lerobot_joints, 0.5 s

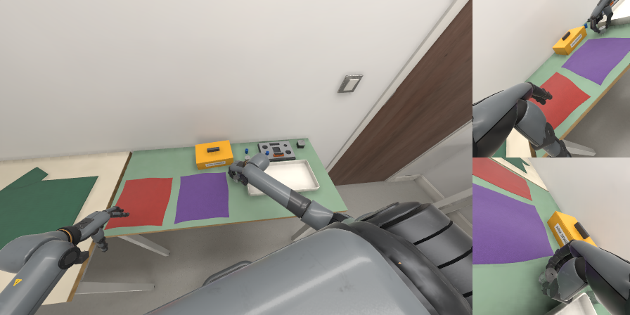R joints 3 28 -27 96 27 -50 -3, 532 -191 28, 0 -1 -100, 87 49 0, 22, tips 17 28 123, 25 67 124, 6 66 124, -13 41 58. L joints -22 58 -8 125 48 -48 1, 429 327 129, -1 1 -100, -90 44 2, 96, tips 17 13 122, 29 -106 123, 6 -107 125, -13 -41 67. Torso joints 770. Base. Camera 121 -28 739, 59 -23 -78, -36 -93 0
{"right_j1.pos": 3.4, "right_j2.pos": 27.8, "right_j3.pos": -26.7, "right_j4.pos": 96.2, "right_j5.pos": 27.5, "right_j6.pos": -49.6, "right_j7.pos": -2.6, "right_grip.pos": 23, "right_thumb_x.pos": 16.7, "right_thumb_y.pos": 28.0, "right_thumb_z.pos": 122.9, "right_index_x.pos": 25.3, "right_index_y.pos": 66.7, "right_index_z.pos": 124.4, "right_middle_x.pos": 5.6, "right_middle_y.pos": 65.5, "right_middle_z.pos": 123.6, "right_ring_x.pos": -13.3, "right_ring_y.pos": 40.9, "right_ring_z.pos": 58.4, "left_j1.pos": -21.9, "left_j2.pos": 57.7, "left_j3.pos": -8.2, "left_j4.pos": 124.7, "left_j5.pos": 47.9, "left_j6.pos": -47.6, "left_j7.pos": 0.7, "left_grip.pos": 100, "left_thumb_x.pos": 16.9, "left_thumb_y.pos": 12.9, "left_thumb_z.pos": 121.9, "left_index_x.pos": 29.1, "left_index_y.pos": -106.0, "left_index_z.pos": 123.5, "left_middle_x.pos": 5.6, "left_middle_y.pos": -107.0, "left_middle_z.pos": 124.6, "left_ring_x.pos": -13.1, "left_ring_y.pos": -40.6, "left_ring_z.pos": 66.7, "t1.pos": 769.7, "forward.pos": 0.0, "left.pos": 0.0, "turn_left.pos": 0.0}

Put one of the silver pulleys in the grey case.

{"right_j1.pos": 4.6, "right_j2.pos": 28.6, "right_j3.pos": -19.7, "right_j4.pos": 99.3, "right_j5.pos": 23.9, "right_j6.pos": -56.4, "right_j7.pos": 7.0, "right_grip.pos": 7, "right_thumb_x.pos": 18.1, "right_thumb_y.pos": 37.7, "right_thumb_z.pos": 120.3, "right_index_x.pos": 24.4, "right_index_y.pos": 58.6, "right_index_z.pos": 122.3, "right_middle_x.pos": 5.6, "right_middle_y.pos": 61.8, "right_middle_z.pos": 122.4, "right_ring_x.pos": -13.4, "right_ring_y.pos": 42.1, "right_ring_z.pos": 57.2, "left_j1.pos": -21.9, "left_j2.pos": 57.7, "left_j3.pos": -8.2, "left_j4.pos": 124.7, "left_j5.pos": 47.9, "left_j6.pos": -47.6, "left_j7.pos": 0.8, "left_grip.pos": 100, "left_thumb_x.pos": 16.8, "left_thumb_y.pos": 12.6, "left_thumb_z.pos": 122.0, "left_index_x.pos": 29.1, "left_index_y.pos": -106.0, "left_index_z.pos": 123.5, "left_middle_x.pos": 5.6, "left_middle_y.pos": -106.9, "left_middle_z.pos": 124.6, "left_ring_x.pos": -13.0, "left_ring_y.pos": -40.6, "left_ring_z.pos": 66.6, "t1.pos": 769.6, "forward.pos": 0.0, "left.pos": 0.0, "turn_left.pos": 0.0}
